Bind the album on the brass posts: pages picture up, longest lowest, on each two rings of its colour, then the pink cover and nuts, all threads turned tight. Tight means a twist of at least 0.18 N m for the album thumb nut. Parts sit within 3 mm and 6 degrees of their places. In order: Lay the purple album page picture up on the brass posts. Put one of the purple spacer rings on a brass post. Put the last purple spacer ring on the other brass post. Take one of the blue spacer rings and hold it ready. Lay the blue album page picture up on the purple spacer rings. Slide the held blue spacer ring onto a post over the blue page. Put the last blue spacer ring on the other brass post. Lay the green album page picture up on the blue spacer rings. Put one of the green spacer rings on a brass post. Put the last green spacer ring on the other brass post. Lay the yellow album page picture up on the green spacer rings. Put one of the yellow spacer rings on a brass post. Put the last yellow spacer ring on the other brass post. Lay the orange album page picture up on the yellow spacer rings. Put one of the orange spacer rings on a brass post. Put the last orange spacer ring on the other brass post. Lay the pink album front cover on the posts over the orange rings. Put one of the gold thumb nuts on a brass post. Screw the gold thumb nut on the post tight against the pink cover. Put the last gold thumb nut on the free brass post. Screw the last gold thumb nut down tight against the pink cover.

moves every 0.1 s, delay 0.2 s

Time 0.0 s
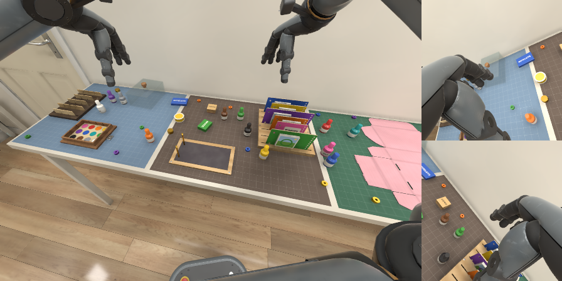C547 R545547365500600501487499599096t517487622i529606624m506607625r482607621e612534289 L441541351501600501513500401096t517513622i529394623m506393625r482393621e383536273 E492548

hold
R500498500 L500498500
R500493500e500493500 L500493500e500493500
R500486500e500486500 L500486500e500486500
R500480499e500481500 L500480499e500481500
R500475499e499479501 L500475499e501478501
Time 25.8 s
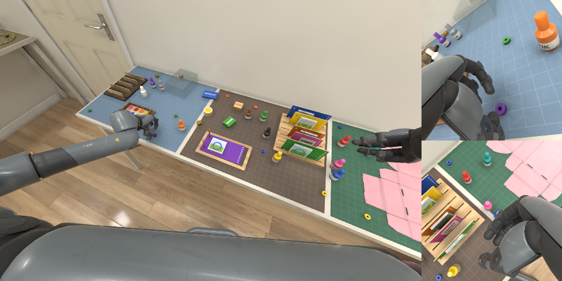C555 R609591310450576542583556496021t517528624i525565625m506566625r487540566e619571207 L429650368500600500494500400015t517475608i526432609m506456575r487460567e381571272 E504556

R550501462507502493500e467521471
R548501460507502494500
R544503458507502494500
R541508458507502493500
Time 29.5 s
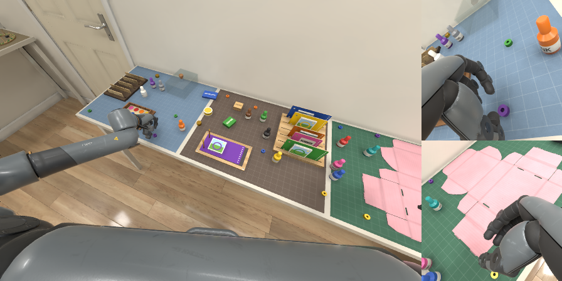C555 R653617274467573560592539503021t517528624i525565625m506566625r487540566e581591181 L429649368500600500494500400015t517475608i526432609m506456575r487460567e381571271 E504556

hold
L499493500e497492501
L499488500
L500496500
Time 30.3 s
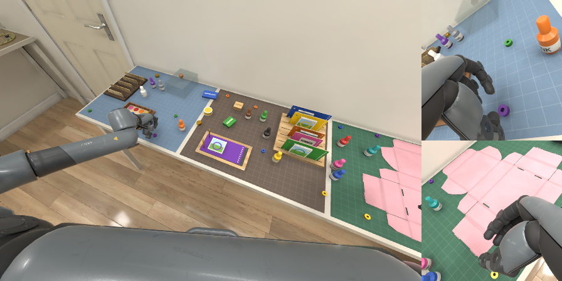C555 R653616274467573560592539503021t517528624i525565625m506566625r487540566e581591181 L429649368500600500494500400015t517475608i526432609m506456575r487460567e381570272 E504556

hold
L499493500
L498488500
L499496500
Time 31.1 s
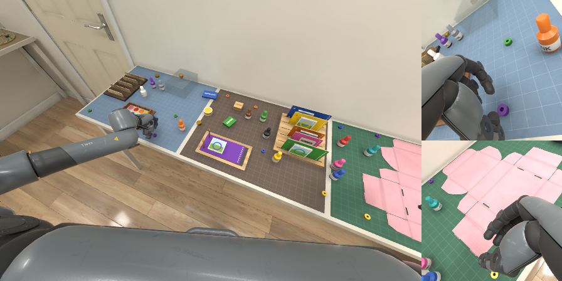C555 R653616274467573560592539503021t517528624i525565625m506566625r487540566e581591181 L429649368500600500494500400015t517475608i526432609m506456575r487460567e381570272 E504556

hold
L499493500
L498488500
L499496500
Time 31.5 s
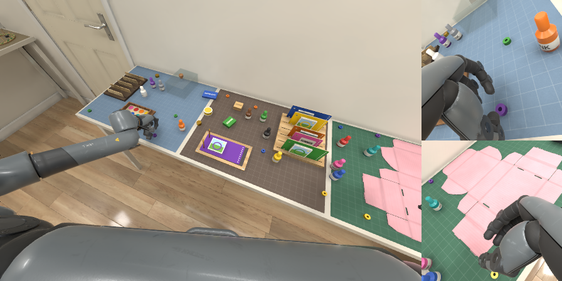C555 R653616274467573560592539503021t517528624i525565625m506566625r487540566e581591181 L429649368500600500494500400015t517475608i526432609m506456575r487460567e381571272 E504556

L501508500
L501510500
hold
hold
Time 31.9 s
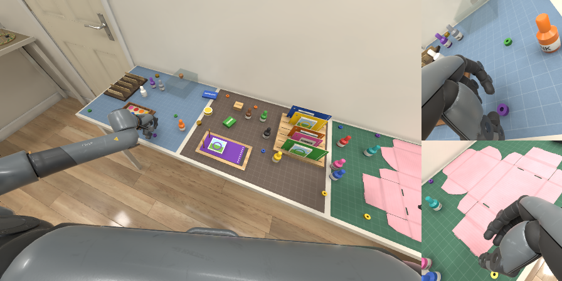C555 R653616274467573560592539503021t517528624i525565625m506566625r487540566e581591181 L429649368500600500494500400015t517475608i526432609m506456575r487460567e381570271 E504556

hold
L499507501
L497514502
L498517501
L499515500
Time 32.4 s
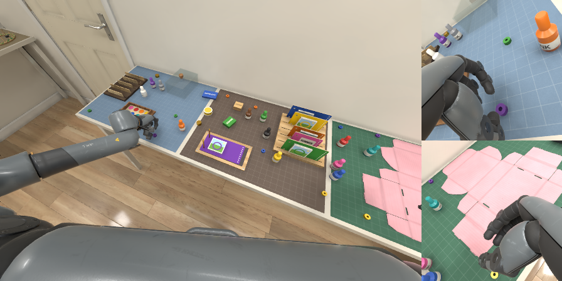C555 R653616274467573560592539503021t517528624i525565625m506566625r487540566e581591181 L429651368500600500494500400015t517475608i526432609m506456575r487460567e381572272 E504556

L500513499
L500510499
L500505500
hold
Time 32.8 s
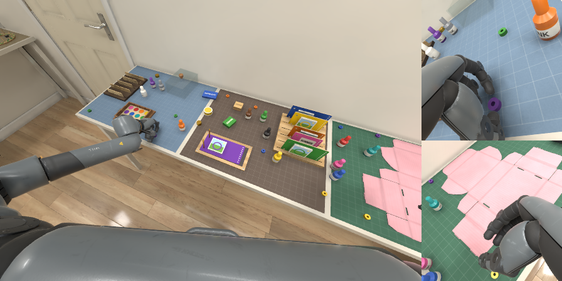C555 R653616274467573560592539503021t517528624i525565625m506566625r487540566e581591181 L428656368500600500494500400015t517475608i526432609m506456575r487460567e383576272 E504556

hold
Lt500498501i500502501
Lt500495501i499504501
hold
Li499505500
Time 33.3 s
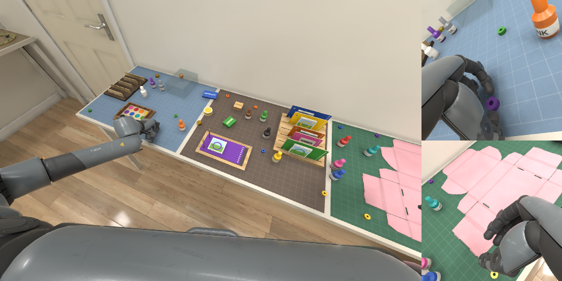C555 R653616274467573560592539503021t517528624i525565625m506566625r487540566e581591181 L428658369500600500494500400014t517475607i526433609m506456575r487460567e383576272 E504556

Lt500498500i499505500
Li499505500
Lt500498500i499505500
Lt500501500i500500501
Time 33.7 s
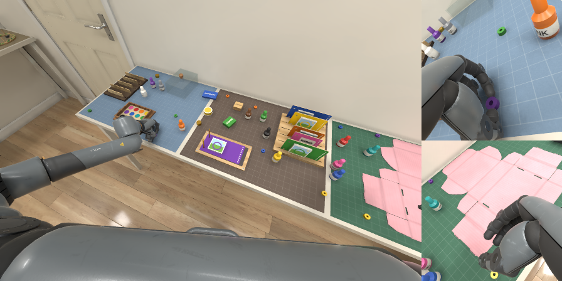C555 R653616274467573560592539503021t517528624i525565625m506566625r487540566e581591181 L428657369500600500494500400007t517471607i525438609m506456575r487460567e383576272 E504556

Lt501499499i500501499m500500499r500500499
Lt501497499i500502499m500500497r500500497
Li500502499
Li500503499m500500497r500500497
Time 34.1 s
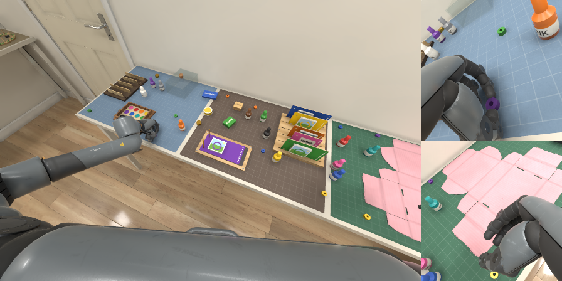C555 R653616274467573560592539503021t517528624i525565625m506566625r487540566e581591181 L428658369500600500494500400006t517471607i525440608m506456575r487460566e383576272 E504556

Lm500500497r500500497
hold
Li500504499m500500497r500500497
L499502499
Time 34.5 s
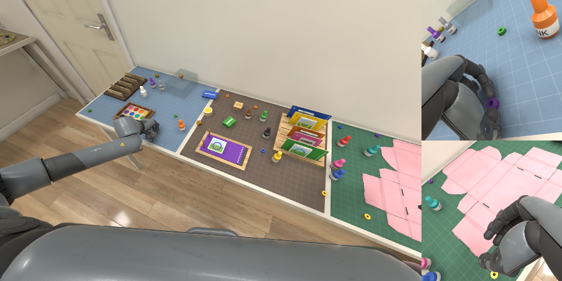C555 R653616274467573560592539503021t517528624i525565625m506566625r487540566e581591181 L428658369500600500494500400005t517470607i525440608m506456571r487460563e383576272 E504556

L499498499t500497500m500500497r500499498
L499492499
L500482500m500500497r500499499e495487501
L501473500e493481502
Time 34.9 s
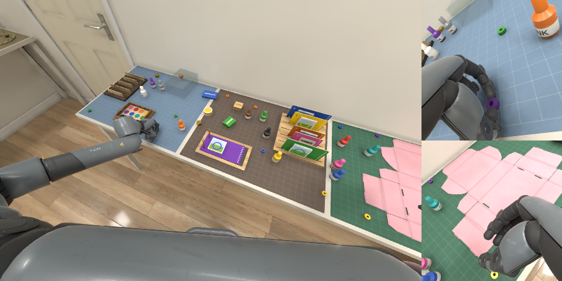C555 R653616274467573560592539503021t517528624i525565625m506566625r487540566e581591181 L428657368500600500494500400005t517470607i525441608m506456568r487459560e383576272 E504556

L507464499500501500500e493479502
L517458499e495479505
L534467498500503500500
L550481498500504500500
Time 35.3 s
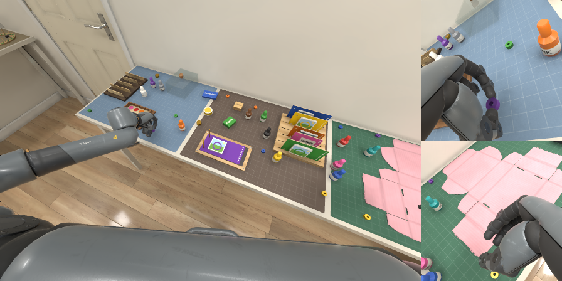C555 R653616274467573560592539503021t517528624i525565625m506566625r487540566e582591181 L430644368500600500493500400005t517470607i525441609m506456565r487459559e381569272 E504556

L558490498499504500500
L558492498500504500500
L558492497500505500500
L558492496500505500500e526516526
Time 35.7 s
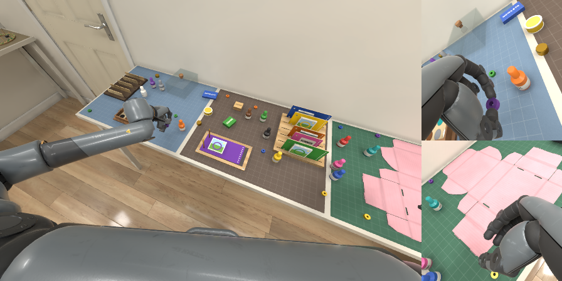C555 R653616274467573560592539503021t517528624i525565625m506566625r487540566e581591181 L451636367500600500488500401005t517470607i525441609m506456565r487459559e384571278 E504556

L559492496500504500500e529514527
L558492497500504500500e532514526
L557493498500504500500e534512525
L553496497500504500500
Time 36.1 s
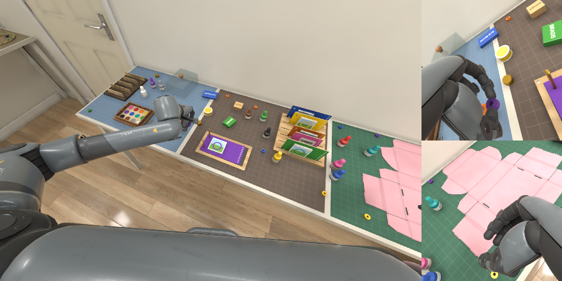C555 R653616274467573560592539503021t517528624i525565625m506566625r487540566e581591181 L477633366500600500481500402005t517470607i525441609m506456565r487459559e395578289 E504556

L537505498
L519513499501502500500
L506511499
L500504500500500499500
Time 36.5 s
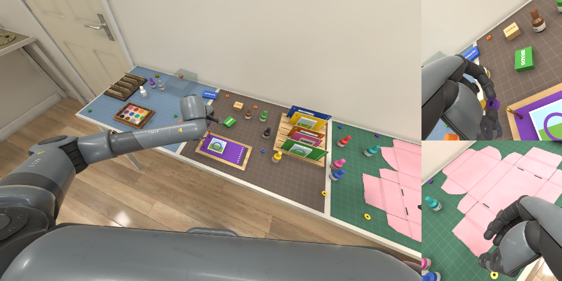C555 R652617274467573560592539503021t517528624i525565625m506566625r487540566e581591181 L496633365499600500477500403005t517470607i525441609m506456565r487459559e409583298 E504556

L499500500
hold
L500501500
L499504500
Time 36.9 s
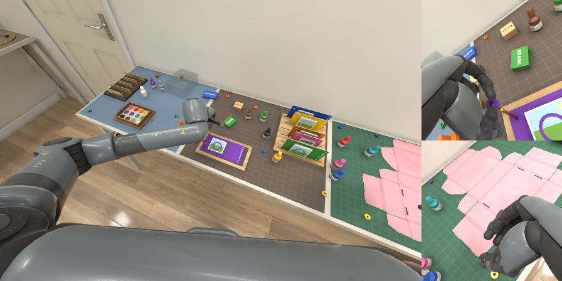C555 R653616274467573560592539503021t517528624i525565625m506566625r487540566e581591181 L497635365500600500477500403005t517470607i525441609m506456565r487459559e411585298 E504556

L499508500
L499509500
L499508500
L500510500
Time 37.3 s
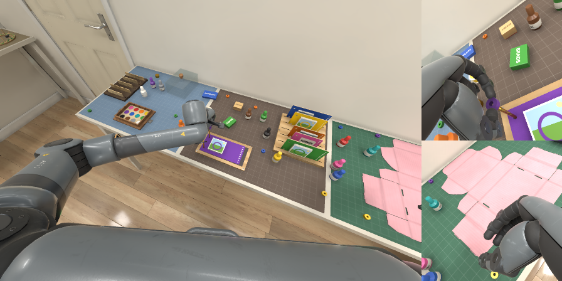C555 R653616274467573560592539503021t517528624i525565625m506566625r487540566e581591181 L497637365500600500476500403005t517470607i525441609m506456565r487459559e411585297 E504556

L501513499
L500518499
L500523500501500499500
L500524501
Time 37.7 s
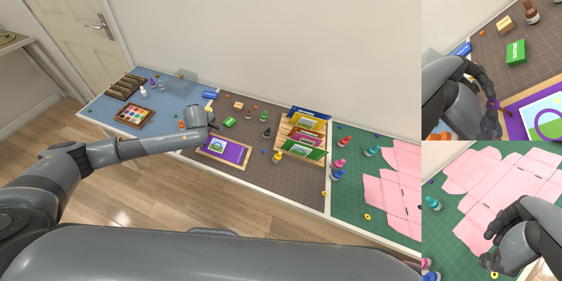C555 R653616274467573560592539503021t517528624i525565625m506566625r487540566e581591181 L497642365500600500476500403005t517470607i525441609m506456565r487459559e411587296 E504556

L500524500500500500500e504506497
L500518500
L500512500i500503499
Lt500499500i500501500
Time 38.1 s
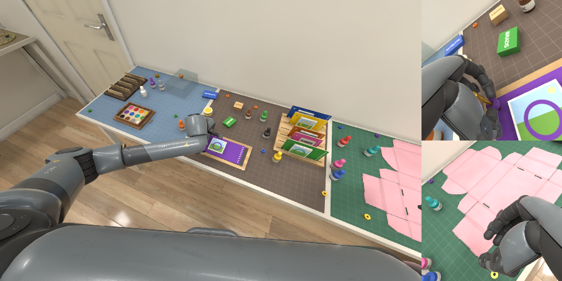C555 R653616274467573560592539503021t517528624i525565625m506566625r487540566e581591181 L497653365500600500476500403005t517470607i525441609m506456565r487459559e413591294 E504556

L500502499t500501500i500499500
L500500500t500502500i500499500
Lt500502500i500498500
Lt500503500i500497500
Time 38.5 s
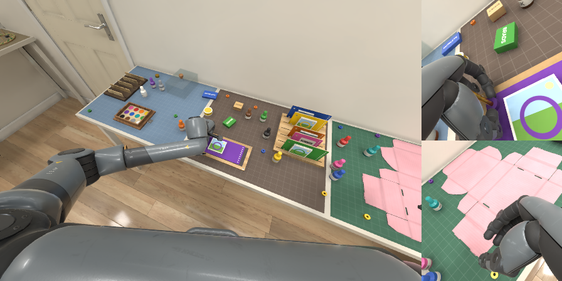C555 R653616274467573560592539503021t517528624i525565625m506566625r487540566e581591181 L496655365500600500476501403007t517471608i525440609m506456565r487459559e414592294 E504556

Lt500505500i501493499m500500502r500500501
Lt501503500i501494500m500501505r500501504
Lm500500506r500501505
Lm500500506r500501505
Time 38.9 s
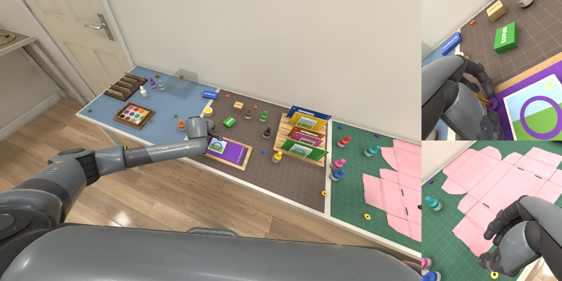C555 R653616274467573560592539503021t517528624i525565625m506566625r487540566e581591181 L496655365500600500476501403013t517475608i526435609m506456566r487459559e414592294 E504556

Li500499500m500500505r500500504
hold
hold
L500489500r500500501
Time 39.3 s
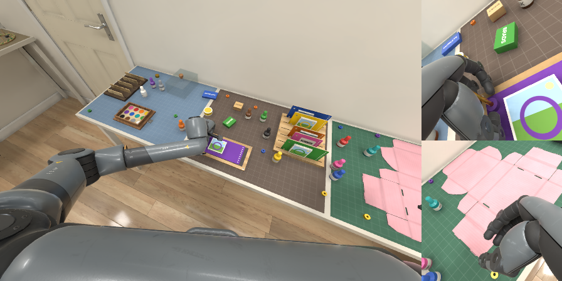C555 R653616274467573560592539503021t517528624i525565625m506566625r487540566e581591181 L496655365500600500476501403015t517476608i526432609m506457574r487460565e414592294 E504556

L500476500
L499466500
L496462501500498500500e491485507
L484466504500489499500
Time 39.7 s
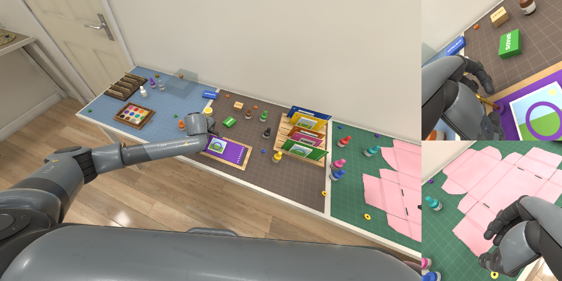C555 R653616274467573560592539503021t517528624i525565625m506566625r487540566e581591181 L497648365501600501477501403015t517476608i526432609m506457574r487460567e413590294 E504556

L469473508500479499500
L458478511500472499500
L455479512500469498500
L455480512500470499500e491496496
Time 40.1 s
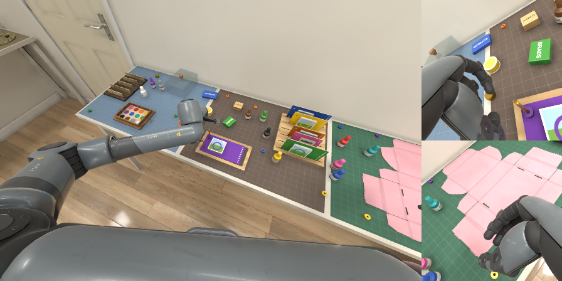C555 R653616274467573560592539503021t517528624i525565625m506566625r487540566e581591181 L487634367502600501498501400015t517476608i526432609m506457574r487460567e408586295 E504556

L459481511500472499500e494495499
L467485509500477500500e496497499
L477491506500484500500e499499500
L489496503500492500500
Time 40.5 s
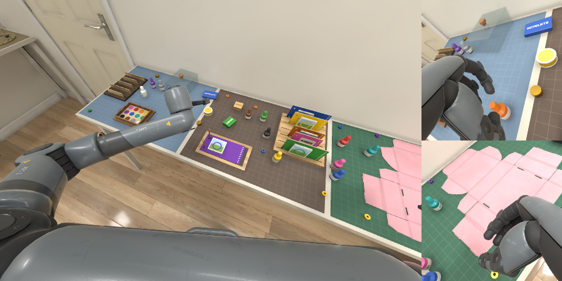C555 R653616274467573560592539503021t517528624i525565625m506566625r487540566e581591181 L469626372504600503539501408015t517476608i526432609m506457574r487460567e404584293 E504556

hold
hold
L500500500
hold
B500500497
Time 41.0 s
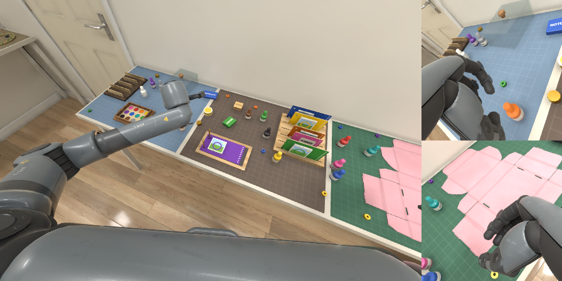C555 R653616274467573560592539503021t517528624i525565625m506566625r487540566e581591181 L465624373504600503549501413015t517476608i526432609m506457574r487460567e404584293 E504556

B500500491
B500500483
B500500476
R501500499 L501499500 B500500470
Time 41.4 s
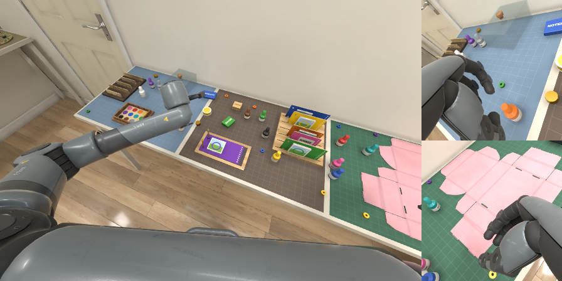C555 R653616274467573560592539503021t517528624i525565625m506566625r487540566e582591181 L465624373504600503549501413015t517476608i526432609m506457574r487460567e404584293 E504556

B500500464
R500500499 L501500500 B500500458
R500500499 B500500453
B500500448
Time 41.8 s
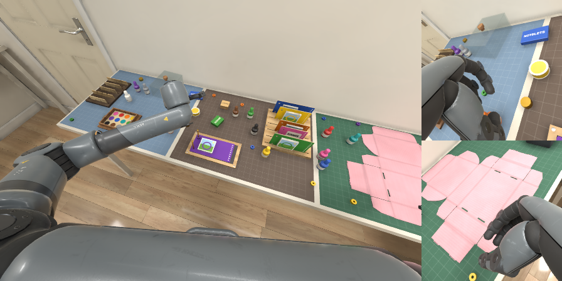C555 R653616274467573560592539503021t517528624i525565625m506566625r487540566e582591182 L465624373504600503549501413015t517476608i526432609m506457574r487460567e403584291 E504556

B500500443
R500500499 B500500438
L501499500 B500500433
B500500429
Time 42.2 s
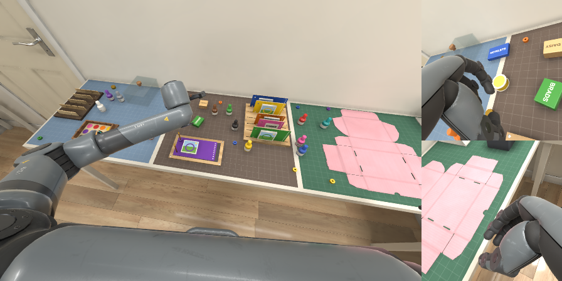C555 R653616274467573560592539503021t517528624i525565625m506566625r487540566e581591181 L465624373504600503549501413015t517476608i526432609m506457574r487460567e404584293 E504556

B500500426
B500500423
B500500420
R500500499 B500500417
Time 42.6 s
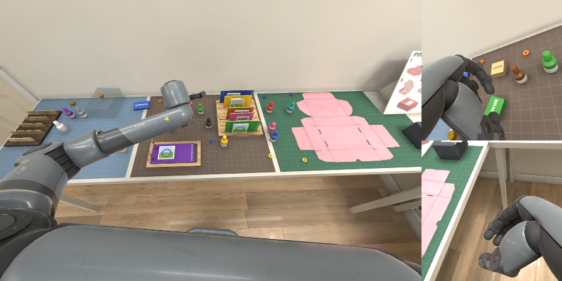C555 R653616273467573560592539503021t517528624i525565625m506566625r487540566e582591183 L466624373504600503549501413015t517476608i526432609m506457574r487460567e402584290 E504556

B500500415
B500500413
B500500413
B500500413
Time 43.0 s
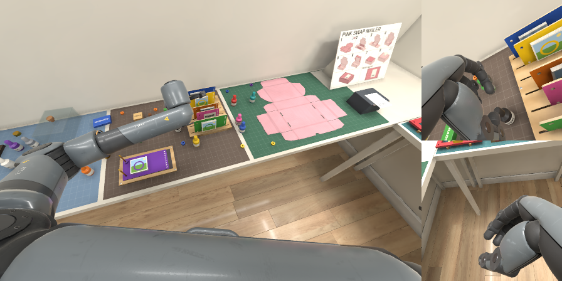C555 R653616273467573560592539503021t517528624i525565625m506566625r487540566e582591183 L466624373504600503549501413015t517476608i526432609m506457574r487460567e402584290 E504556

L500500500 B500500414
B500500415
B500500416
B500500417
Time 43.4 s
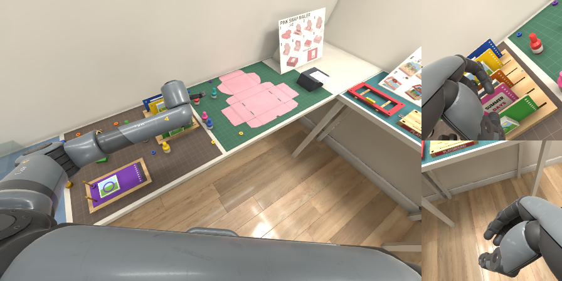C555 R653616273467573560592539503021t517528624i525565625m506566625r487540566e582591183 L466624373504600503549501413015t517476608i526432609m506457574r487460567e402584290 E504556

B500500420
B500500423
B500500427
B500500430
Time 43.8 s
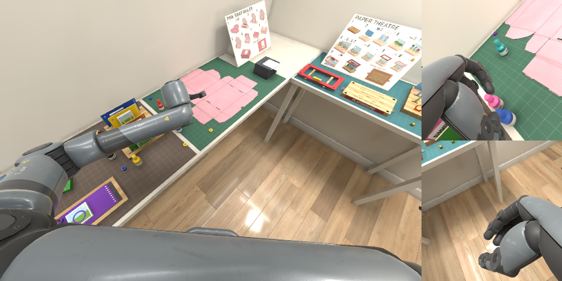C555 R653616273467573560592539503021t517528624i525565625m506566625r487540566e582591183 L466624373504600503549501413015t517476608i526432609m506457574r487460567e402584290 E504556

B500500434
B500500439
R500499501 B500500445
L499500499 B500500450
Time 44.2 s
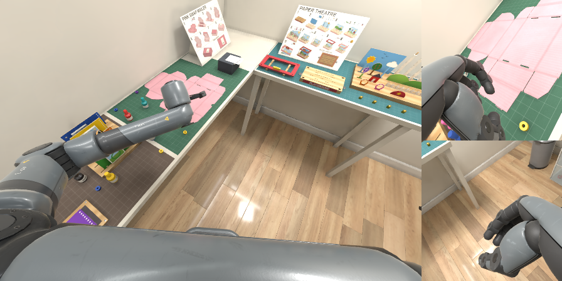C555 R653616273467573560592539503021t517528624i525565625m506566625r487540566e582591183 L466624373504600503549501413015t517476608i526432609m506457574r487460567e403584291 E504556

B500500455
L499500500 B500500461
B500500467
R499500501 B500500474
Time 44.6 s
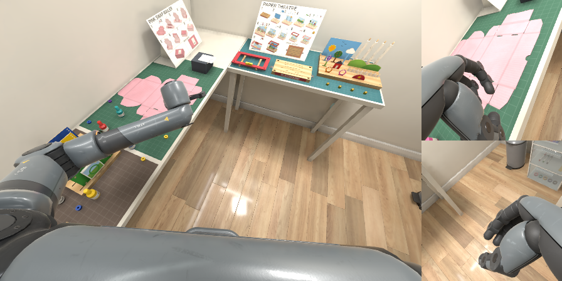C555 R653616273467573560592539503021t517528624i525565625m506566625r487540566e582591182 L465624373504600503549501413015t517476608i526432609m506457574r487460567e403584291 E504556

L499500500 B500500480
B500500486
R500500501 B500500493
L499500500 B502500498
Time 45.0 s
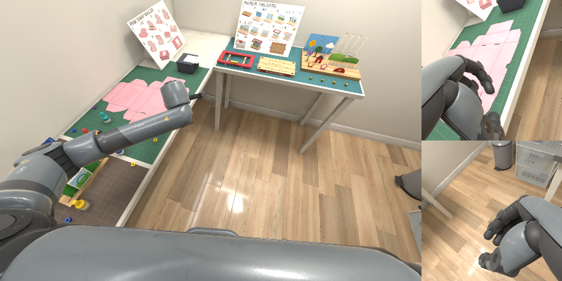C555 R653616274467573560592539503021t517528624i525565625m506566625r487540566e581591181 L465624373504600503549501413015t517476608i526432609m506457574r487460567e404584292 E504556

B507500500
B514500501
B522500501
B530500501
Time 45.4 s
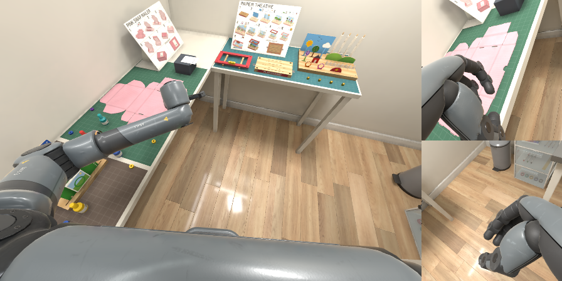C555 R653616274467573560592539503021t517528624i525565625m506566625r487540566e581591181 L465624373504600503549501413015t517476608i526432609m506457574r487460567e404584293 E504556

B537500501
B544500501
B550500501
B555500501
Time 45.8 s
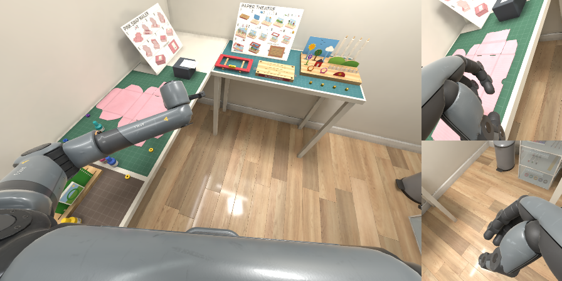C555 R653616274467573560592539503021t517528624i525565625m506566625r487540566e581591179 L465624373504600503549501413015t517476608i526432609m506457574r487460567e404584291 E504556

B559500501
B564500501
L500500500 B567500501
B570500501
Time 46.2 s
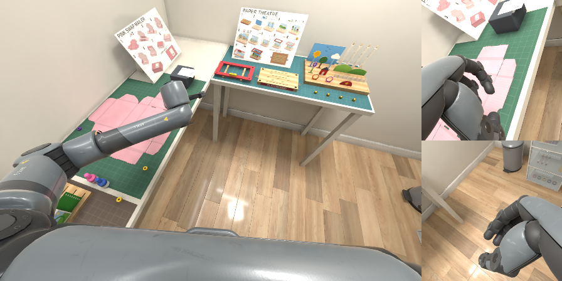C555 R653616274467573560592539503021t517528624i525565625m506566625r487540566e581591178 L465624373504600503549501413015t517476608i526432609m506457574r487460567e404584290 E504556

B571500501
B573500501
B573500501
B571500501
